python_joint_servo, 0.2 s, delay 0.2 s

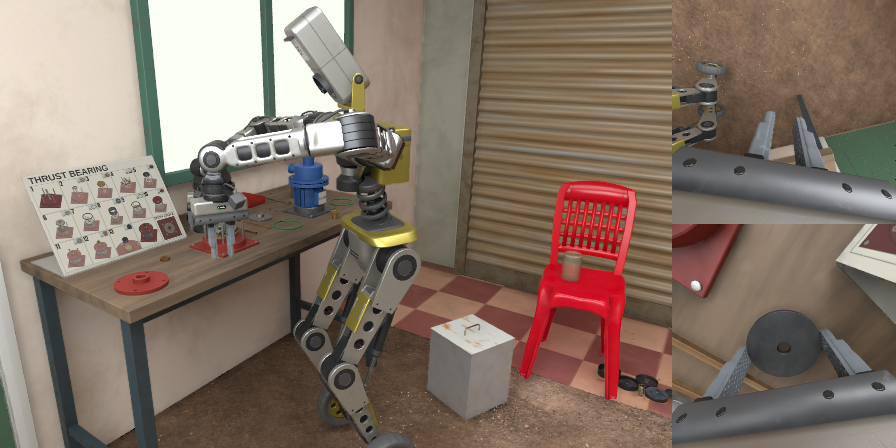R joints 76 71 -98 95 -97 69 -55, 413 -395 14, 0 0 -100, 99 -16 0, 86. L joints 115 50 -122 83 -72 80 -63, 500 330 182, 0 0 -100, 100 1 0, 24. Torso joints 404. Base. Camera 709 1414 591, -38 -87 -31, -92 40 0
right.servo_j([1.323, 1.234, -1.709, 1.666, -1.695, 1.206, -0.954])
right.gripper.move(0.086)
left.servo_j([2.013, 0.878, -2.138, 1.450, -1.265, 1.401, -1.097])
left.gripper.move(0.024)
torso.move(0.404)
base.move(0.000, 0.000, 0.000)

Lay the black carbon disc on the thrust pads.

right.servo_j([1.396, 1.267, -1.659, 1.748, -1.669, 1.327, -0.941])
right.gripper.move(0.075)
